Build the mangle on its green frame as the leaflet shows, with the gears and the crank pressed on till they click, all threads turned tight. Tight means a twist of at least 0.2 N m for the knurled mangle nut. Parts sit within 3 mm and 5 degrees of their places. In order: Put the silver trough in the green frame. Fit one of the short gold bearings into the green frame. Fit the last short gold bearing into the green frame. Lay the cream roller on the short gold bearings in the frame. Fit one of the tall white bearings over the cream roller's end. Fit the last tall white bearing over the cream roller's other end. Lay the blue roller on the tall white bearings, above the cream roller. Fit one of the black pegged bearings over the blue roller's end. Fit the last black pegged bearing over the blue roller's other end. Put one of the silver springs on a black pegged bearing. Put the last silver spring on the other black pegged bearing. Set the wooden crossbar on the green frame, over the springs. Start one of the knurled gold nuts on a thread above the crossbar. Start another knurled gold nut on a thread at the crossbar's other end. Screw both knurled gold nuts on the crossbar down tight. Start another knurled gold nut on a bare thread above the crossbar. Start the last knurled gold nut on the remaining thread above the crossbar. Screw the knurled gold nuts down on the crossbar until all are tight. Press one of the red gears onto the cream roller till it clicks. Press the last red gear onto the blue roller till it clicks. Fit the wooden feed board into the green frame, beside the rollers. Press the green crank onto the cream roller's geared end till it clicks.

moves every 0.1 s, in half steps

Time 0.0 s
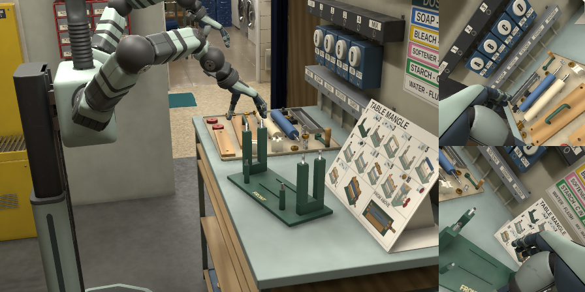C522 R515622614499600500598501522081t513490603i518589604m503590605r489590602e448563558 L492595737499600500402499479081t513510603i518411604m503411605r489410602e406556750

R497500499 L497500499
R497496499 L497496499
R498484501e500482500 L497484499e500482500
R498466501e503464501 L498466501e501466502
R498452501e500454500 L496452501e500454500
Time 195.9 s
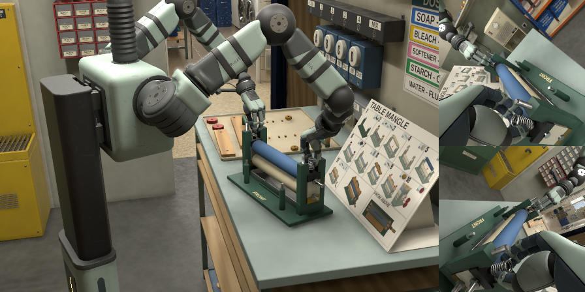C522 R558643576506600506454497589012t513526604i521551606m505551605r492535550e529546545 L522643642507600501454503589011t513474604i521450605m505450605r492463547e470546649

R497512499t501502500 L497512499
Rm500500499r500499502
Rr500499502
Rt500502499i500498499m500501500
Rr500500502
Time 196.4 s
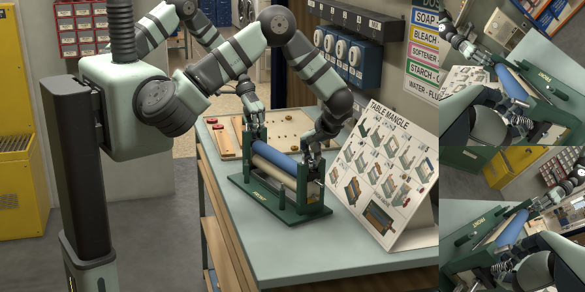C522 R558644576506600506454497589014t513525605i520551606m505551604r492534552e529547545 L522644642507600501454503589011t513474604i521450605m505450605r492463547e470546650

Rt500501500i500499500r500500501 Lt500495499i499503499m500502499
Rt500500501i499500500r500500499 Lt501500500i500501500m500501500
Rr500500499 Lt500501500i500499500m500499500
Rt500499500i500501500m500501500
Lt500500499i500499500m500498500
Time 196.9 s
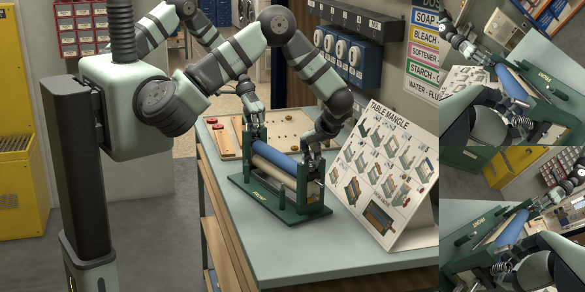C522 R558644576506600506454497589016t512523605i520552606m505552605r492534551e529547545 L522644642507600501454503589014t513476604i521448605m505449605r492463547e470547650

Rt501498499i500502500m500502500 Lt500501500i500498500
Rt501495500i500505500m500505500r500500501 Lt500505500i500495500m500495500
Rt500494499i500509499m500508500r500500502 Lt500507500i500493500m500491500r500501504
Ri500507500 Lt500505500
Rt500498500i500504500r500500503 Li499496500r500501504
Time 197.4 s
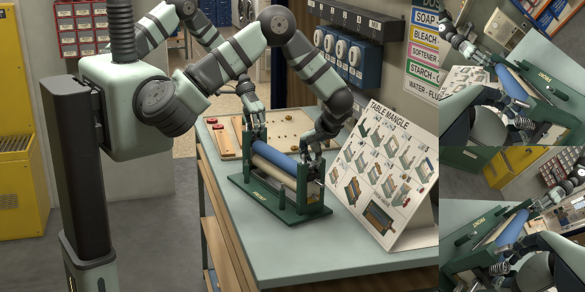C522 R558644576507600506454497589029t513518604i520560605m505559605r492534552e529547545 L522644642507600501454503589028t513481604i521441605m505440605r492464550e470546650

Rr500500503 Lr500501504
Rr500500504 Lr500501504
R498494501500500500500t500501500r500500504 L498490501m501500500r500501504
R498474501r500500504 L498468501
R500454500500496500500 L487452506500496500500
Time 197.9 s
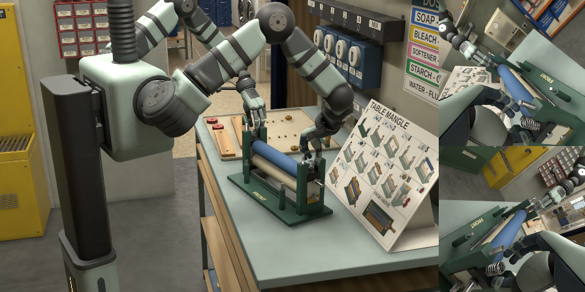C522 R558642576507600507454497589030t513518605i520560606m505560605r492534557e528545545 L522641642507600501454503589030t513482604i520440605m505439605r492466555e469545649

R500442500500494500500r500500499 L467450516500492500500
R503438501498488501500 L443460532501488502500
R508442504497478503500r500500498 L422474547501482502500
R513452507497476503500 L411482557499478503500
R510464505499480503500 L407486558499478503500
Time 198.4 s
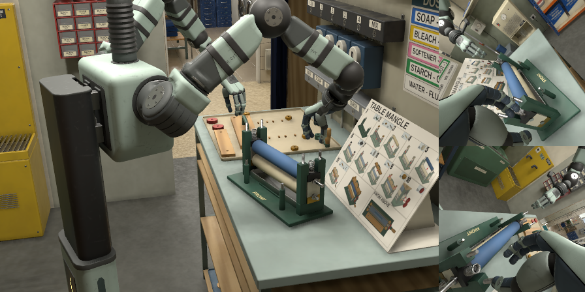C522 R560627577504600506442498581029t513518605i520560606m505560605r492534556e526541541 L507631652506600502442502582030t513482604i520440605m506439605r492466556e457534650

R504478501500488500500 L406486556499478503500
R499492498500494500500 L406484556501478502500
L405484557501478502500
L405486557499478503500
L408486556499478503500
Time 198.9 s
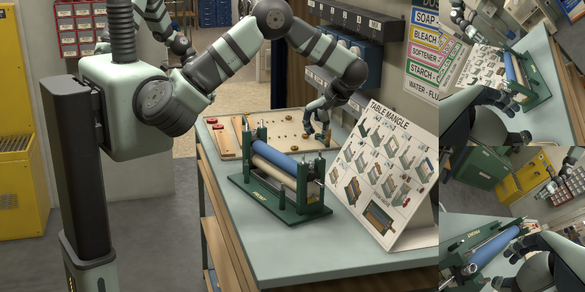C522 R561624577504600506437498578029t513518605i520560606m505560605r492534556e527542539 L480626669504600502425502566030t513482604i520440605m506439605r492466556e440527655

L410486555499480504500
L421488548499482504500
L440492535499486503500e478498505
L462496520501492502500e498500501
L484500509501496502500e504500501
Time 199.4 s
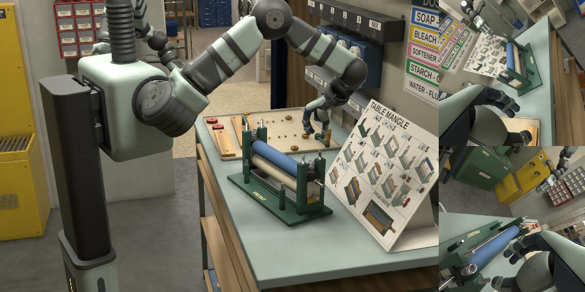C522 R561623577504600506437498578029t513518605i520560606m505560605r492534556e527542539 L464623678502600502417501556030t513482604i520440605m506439605r492466556e431525656

Le503500501
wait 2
Rt500499500i500501500m500501501
Rt500493501i500508502m500505502r500499504
Rt500483501i499517501m500514502r499501521
Rt500476499i498524499m499523500r498523542
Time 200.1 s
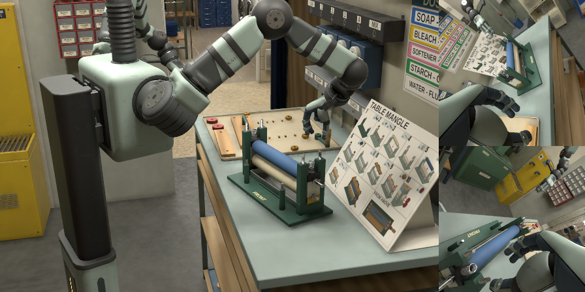C522 R561624577504600506437498578043t513511606i520569607m505566607r492532562e527542539 L464624678502600501417501556030t513482604i520440605m506439605r492466556e431525656

Rt500478497i498521497m498523499r497546542
Rm498516498r499554524
Rr500533506
Rr500516498
Rt500499500m500501500r500507498
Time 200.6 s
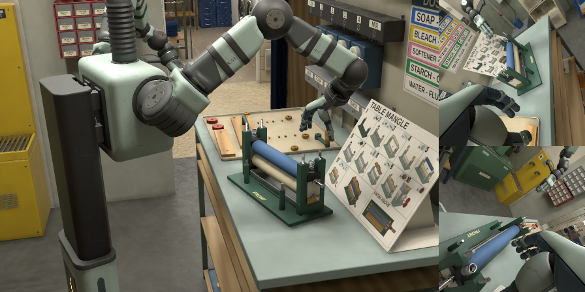C522 R561624577504600506437498578081t513490603i518589604m503589605r490585603e527542539 L464624678502600501417501556030t513482604i520440605m506439605r492466556e431525656

hold
Rr500502500 B502505504
B507516512
B514529523
B519541532
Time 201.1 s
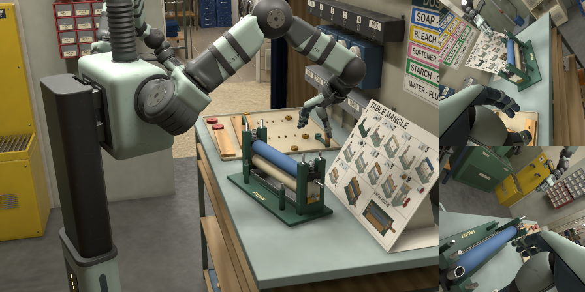C522 R560624587503600507435497576081t513489603i518589604m503590605r490590602e527542550 L460623685502600502415500553030t513482604i520440605m506439605r492466556e427525663

B522550538
L495504506 B524555542
B524556543
B523553542
B521548537
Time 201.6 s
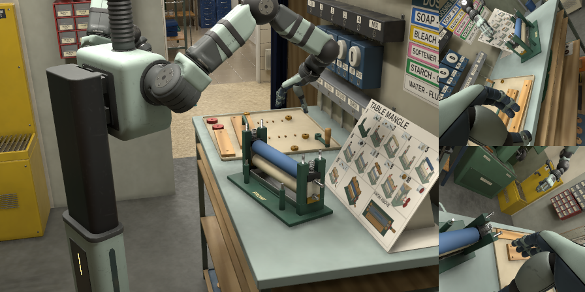C522 R550624639502600506424498565081t513489603i518589604m503590605r490590602e524542595 L436624721502600502408501540030t513482604i520440605m506439605r492466556e408525692

B517539531
B512528522
B507514512
B505507506
B509510510
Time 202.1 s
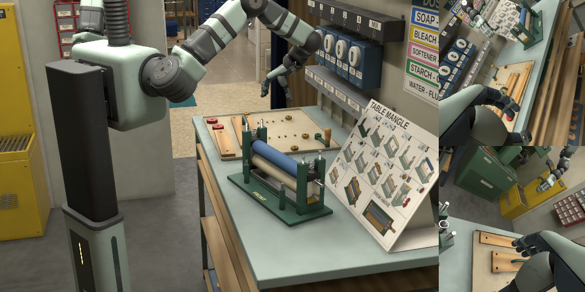C522 R543623662502600506419498559081t513489603i518589604m503590605r490590602e520542617 L423624735502600501406501533030t513482604i520440605m506439605r492466556e397525705

B518521520
B527532530
B533541537
B537547542
B538548544
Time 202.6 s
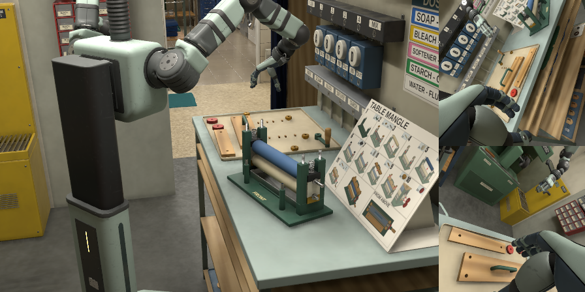C522 R534624699501600506413498550081t513489603i518589604m503590605r490590602e516542651 L408624758501600502402501522030t513482604i520440605m506439605r492466556e385525725

B537546542
B533542539
B528536533
B521526525
B513515514
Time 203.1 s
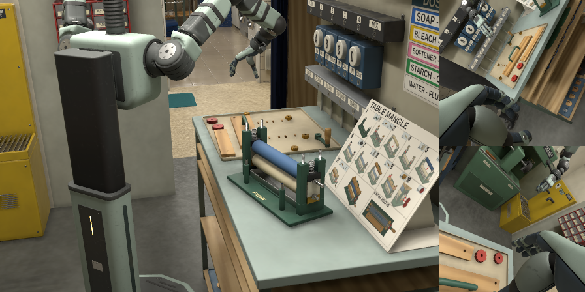C522 R518624740501600506407498538081t513489603i518589604m503590605r490590602e507542690 L385624782501600502400501509030t513482604i520440605m506439605r492466556e367525745

hold
hold
hold
hold
hold
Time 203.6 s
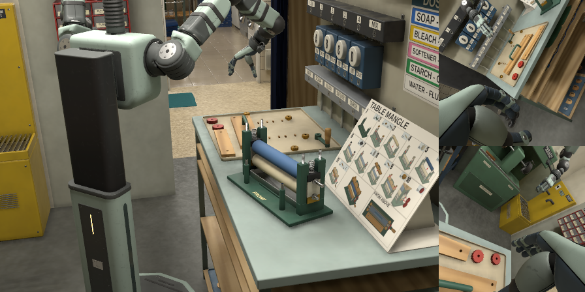C522 R518623741500600507407498537081t513489603i518589604m503590605r490590602e507542692 L384623782501600502400501508030t513482604i520440605m506439605r492466556e366525747

hold
hold
hold
R501518497500492500500t500508501i500497501m500497500r500497500
R501540502498484501500t500511501i500494501m500494500r500494500
